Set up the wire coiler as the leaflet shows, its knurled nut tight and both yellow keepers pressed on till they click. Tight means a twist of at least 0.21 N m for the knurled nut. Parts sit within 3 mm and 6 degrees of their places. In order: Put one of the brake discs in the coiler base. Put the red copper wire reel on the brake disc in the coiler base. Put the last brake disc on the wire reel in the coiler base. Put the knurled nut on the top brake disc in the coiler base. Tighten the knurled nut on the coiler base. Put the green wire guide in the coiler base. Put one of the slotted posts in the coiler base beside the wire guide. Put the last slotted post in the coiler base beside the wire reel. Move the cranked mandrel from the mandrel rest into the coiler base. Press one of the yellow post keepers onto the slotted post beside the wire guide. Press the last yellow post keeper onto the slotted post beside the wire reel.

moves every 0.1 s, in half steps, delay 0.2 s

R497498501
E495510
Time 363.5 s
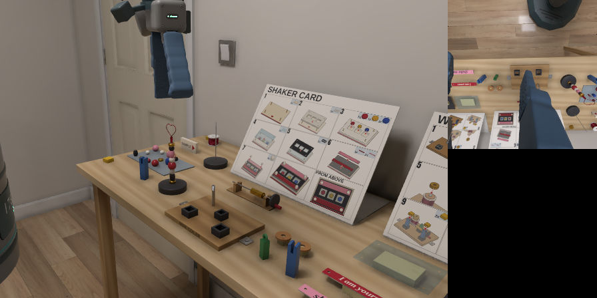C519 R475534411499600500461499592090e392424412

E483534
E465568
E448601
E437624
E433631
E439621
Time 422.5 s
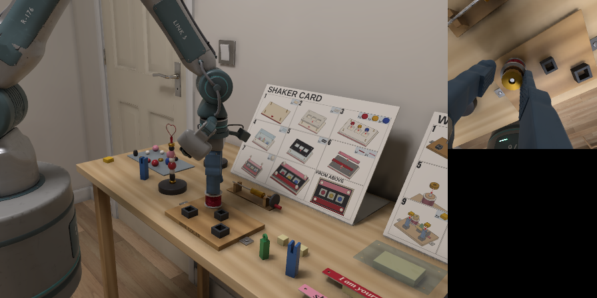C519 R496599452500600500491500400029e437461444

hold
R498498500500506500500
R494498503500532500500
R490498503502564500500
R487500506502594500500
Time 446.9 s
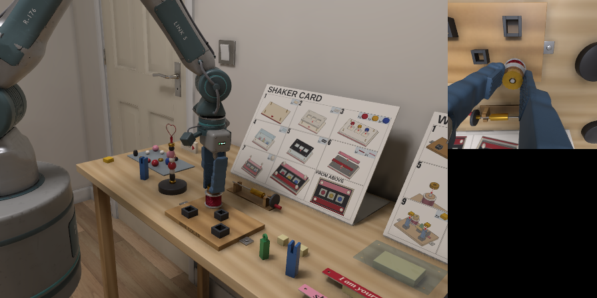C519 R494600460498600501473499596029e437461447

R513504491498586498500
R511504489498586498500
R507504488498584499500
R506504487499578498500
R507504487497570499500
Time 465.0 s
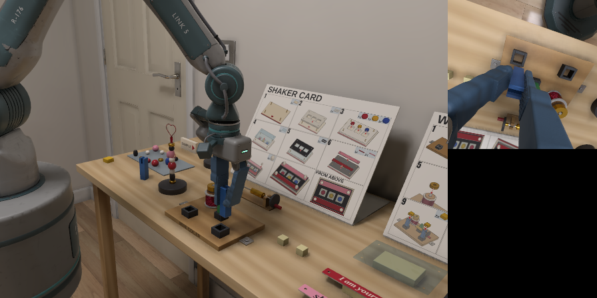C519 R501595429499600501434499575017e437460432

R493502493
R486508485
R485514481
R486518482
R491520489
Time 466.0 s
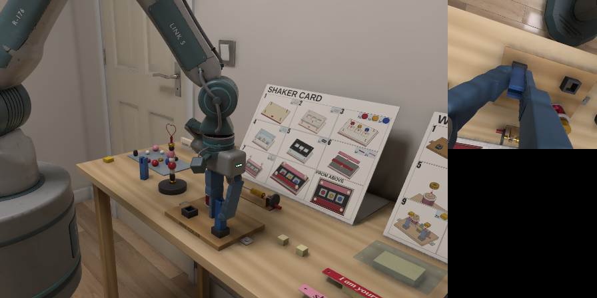C519 R499602425500600500434500575017e440462430

R499502501
hold
R497498500
hold
R497498500500500500511
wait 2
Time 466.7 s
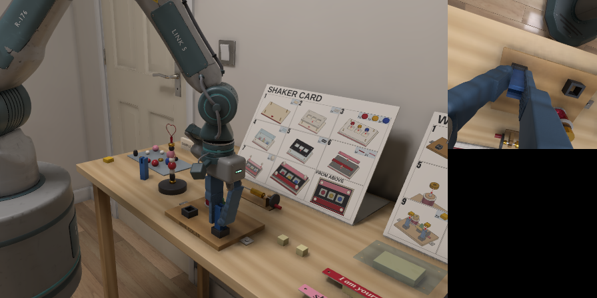C519 R499604425500600500434500575017e441463430

hold
R499494501
R497484503
R495468503
R495440503
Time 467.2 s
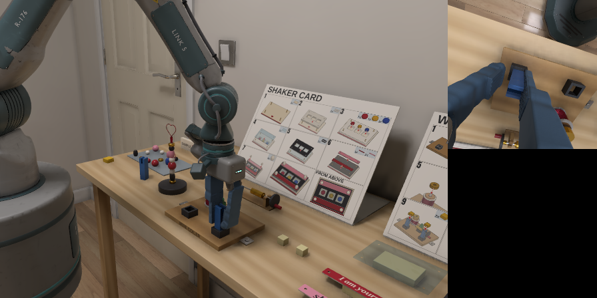C519 R499603425500600500434500575028e441463430

R495414506499500499506
R491404525499498499500
R484412548500494500500
R476426570501492501500
R471438588501490501500
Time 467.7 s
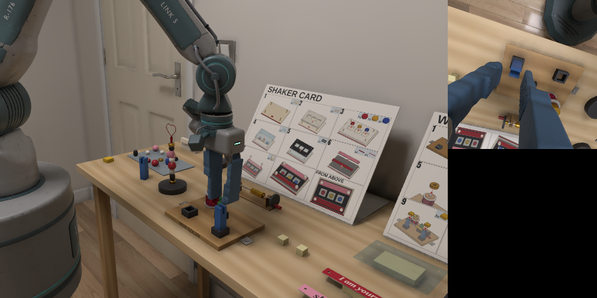C519 R497586428501600500433501574034e427454433

R469442595500490500500
R467444597500490500500
R465446597501490501500
R460450596501490501500
R450456595501488502500
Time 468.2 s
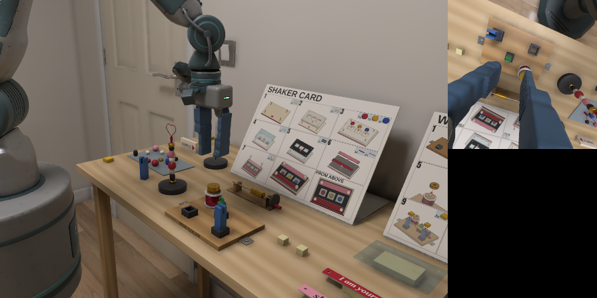C519 R490570451501600499427501568034e413448440

R440464593501488502500
R435470591503488500500
R433474590503488500500
R427478586503486500500
R422482584501486502500
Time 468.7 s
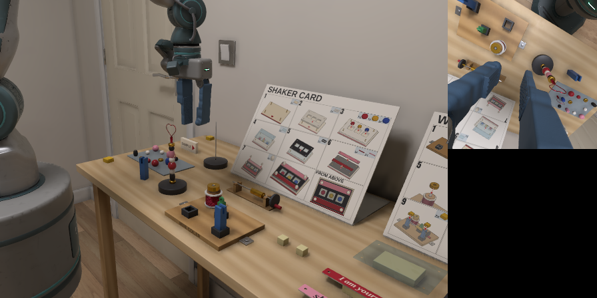C519 R475560477501600499420501560034e401445444

R414492577502486503500
R409502569502488503500
R405512564503488501500
R407518558503486501500
R419532548503488501500
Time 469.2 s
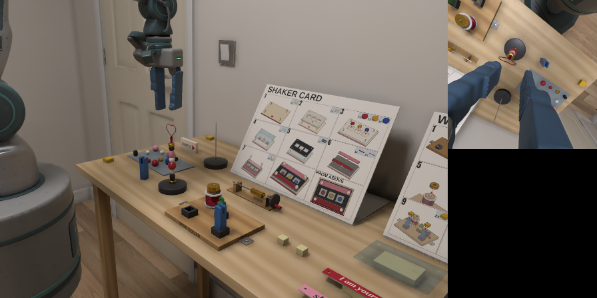C519 R456558495501600499414501551034e392444444

R440550537502492504500
R464562522502496504500
R485566509
R494566501
R496566497
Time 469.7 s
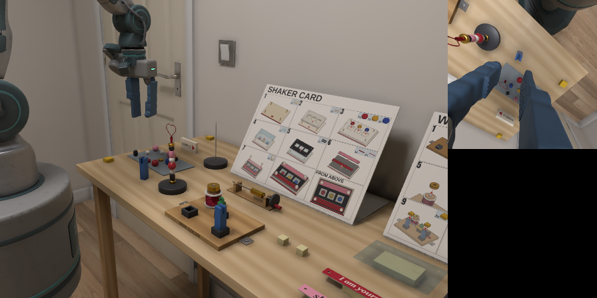C519 R440570505500600499410501544034e394445451

R499564498
R499562498
R499552498
R498538496
R498520496
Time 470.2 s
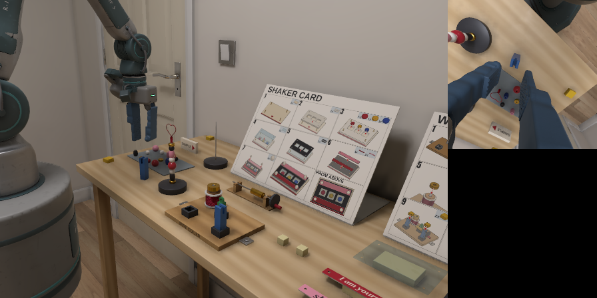C519 R440587506500600500410500544034e402449461

hold
hold
hold
hold
hold
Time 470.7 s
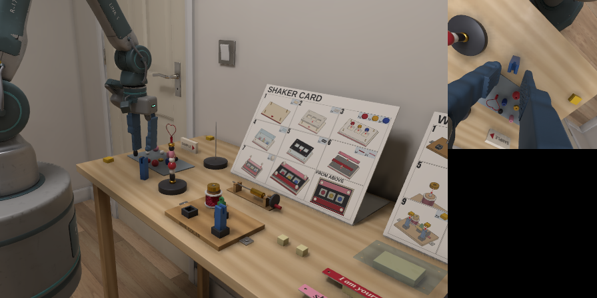C519 R440591505500600500410500544034e404450463

R500498496
hold
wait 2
R500510496500498500500
R501524493
R503540492
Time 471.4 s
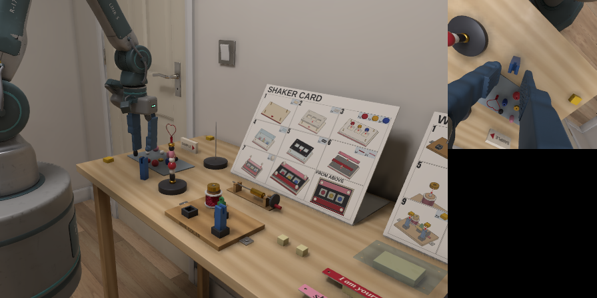C519 R440593505500600500410500543034e404450463

R501548493
R500552496
R500548496
R500534496
R501518497
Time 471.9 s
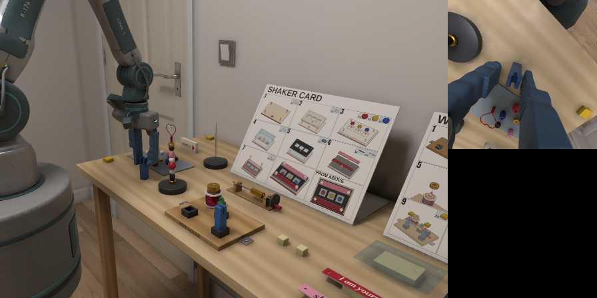C519 R441604504500600500410500543034e412455471

R503506496
R505500496
hold
hold
hold
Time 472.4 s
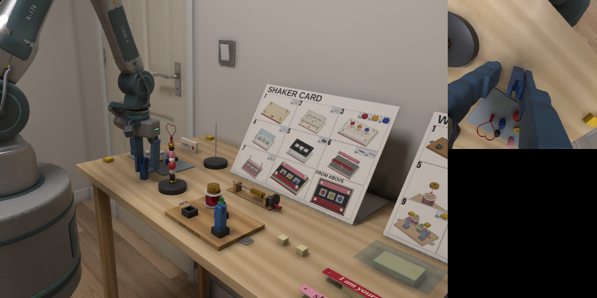C519 R442607504500600500410500543034e414457473

R499498498500500500466
hold
hold
hold
hold
hold
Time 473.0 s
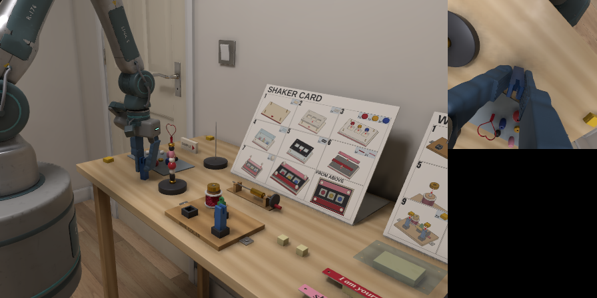C519 R442607504500600500410500543017e414457473

R498488496
R498472496
R499460498
R499456498
R499464498
hold
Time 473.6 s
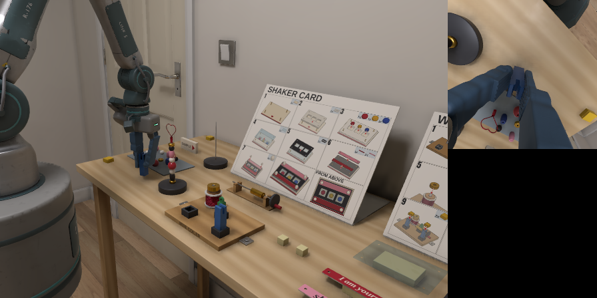C519 R442602503500600500410500543017e410453468

hold
hold
hold
R497472495502498499500
R499448487502496499500
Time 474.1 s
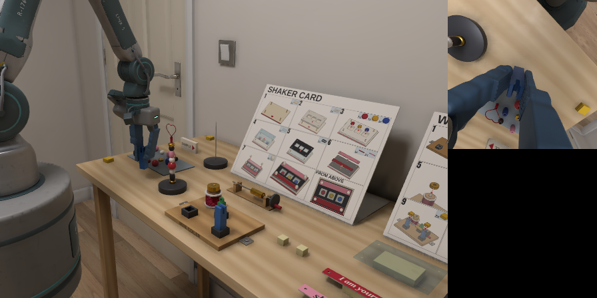C519 R442598503500600500410500543017e409453467

R498436461500486500500
R497440435498474501500
R499458418498466501500
R498480410497462499500
R504496410498462499500
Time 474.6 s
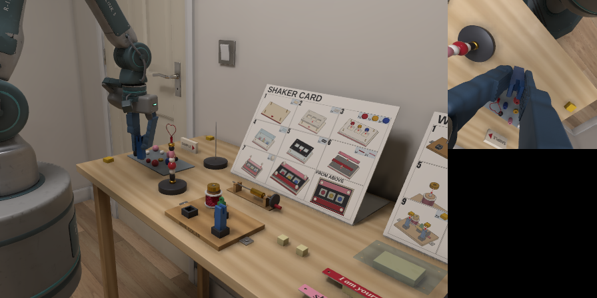C519 R441585492500600501404500528017e399446452

R511498414498462498500
R524498422498462500500
R535498429498462500500
R550500438496462500500
R562500446496460498500
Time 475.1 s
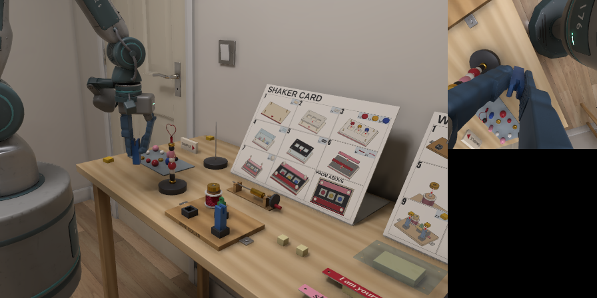C519 R446585472499600502400500494017e396444443

R573502451498460498500
R577504455498462498500
R574510453498462499500
R569518451496462499500
R561528446499462497500
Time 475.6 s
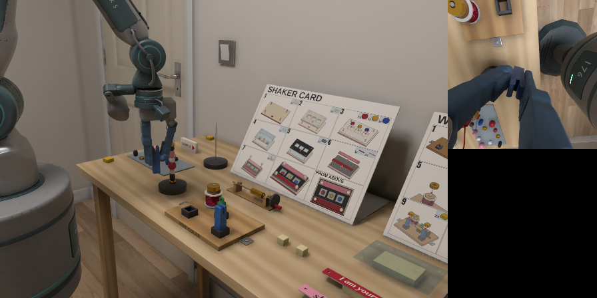C519 R463586459499600501408500461017e407447442

R554534444499462497500
R541534448498468499500
R529530459497476498500
R513518477497486498500
R504506493
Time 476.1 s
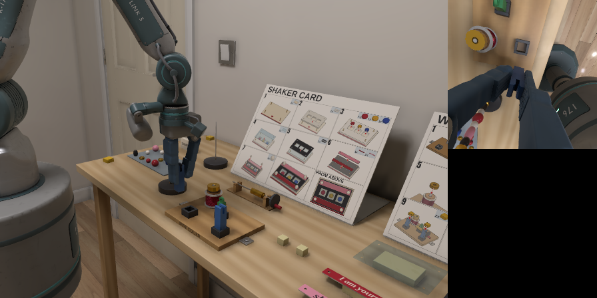C519 R476594447499600501423500436017e422452440

hold
hold
hold
hold
R497498500
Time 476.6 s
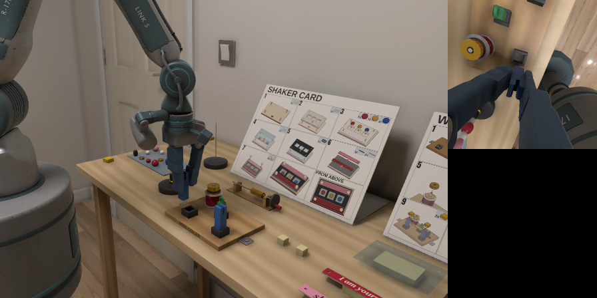C519 R476595446500600500425500434017e423452440

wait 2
R505504494
R512510489
R518516486
R516518488
R509520492
R503518497
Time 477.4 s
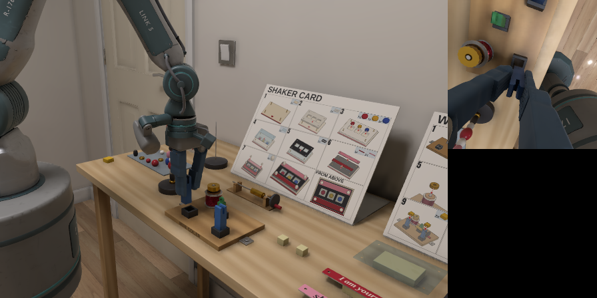C519 R480598443499600500425500434017e428455439

R497516500
R497516500
R497514500
R497510500
hold
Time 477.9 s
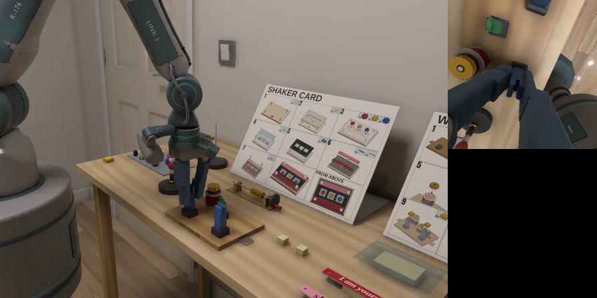C519 R480604443500600500425500434017e432457439

hold
R497498500500500500511
hold
hold
hold
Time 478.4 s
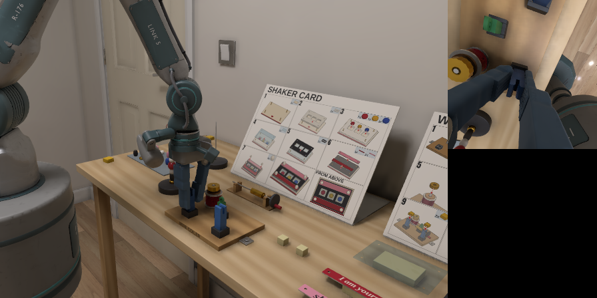C519 R480604443500600500425500434025e433457439

R499496501
R497486500
R496470496
R496442496
R503424503500500500504
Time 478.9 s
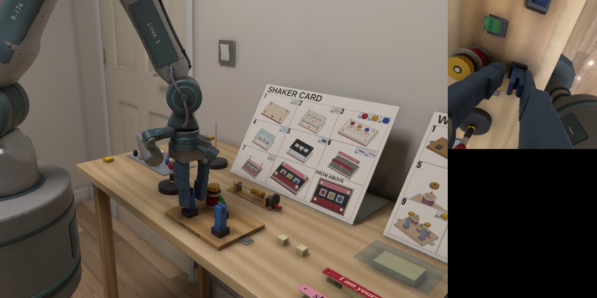C519 R480600442500600500425500434028e430456439

R532434521
R564458539
R586482551
R592492553500502500500
R589498553
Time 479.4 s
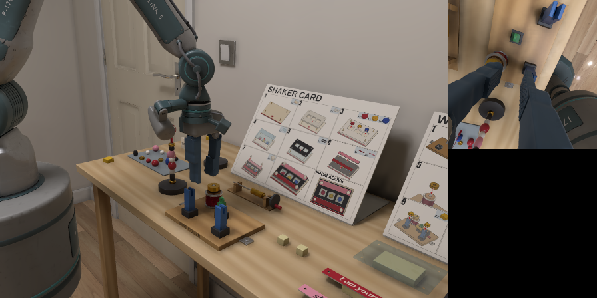C519 R494589450499600500425499434032e427454441

R587502553
R581510550
R574518543
R562530536
R549538529
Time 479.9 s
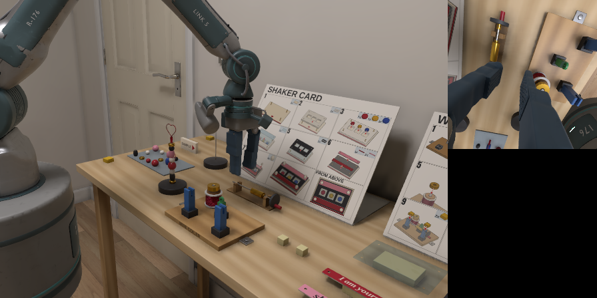C519 R515591462499600499424499435032e442465448

R530538521501500498500
R516530512
R507516504
hold
hold
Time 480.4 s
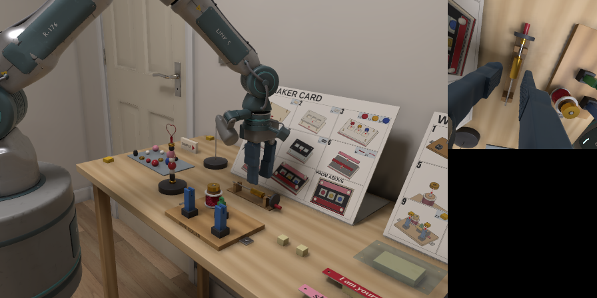C519 R522599466499600500424499435032e451473451

hold
R497498500
R497502500
R498516499
R500532497
R500542497
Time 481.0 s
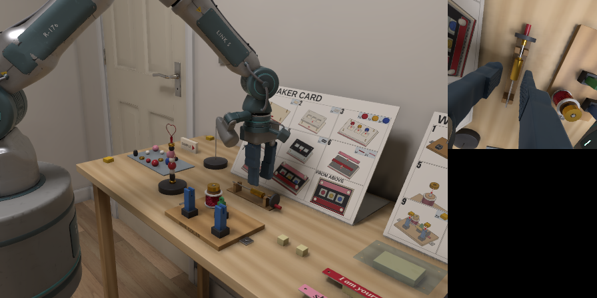C519 R522601466500600500424500435032e452474451

R500542500
R499534502
R500524503
R500512503
R500504503
